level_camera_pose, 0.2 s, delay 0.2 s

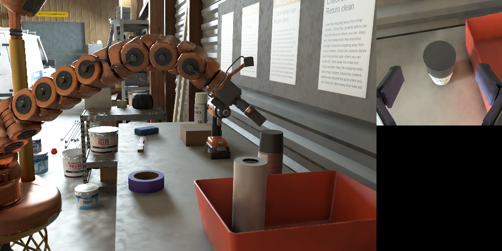R 182 167 935, 76 65 3, 4 0 -100, 96. Camera 401, 0 19 98, 100 -1 0
R545542484576565503504500400096

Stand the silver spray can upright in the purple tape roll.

R546544484576564503504500400096
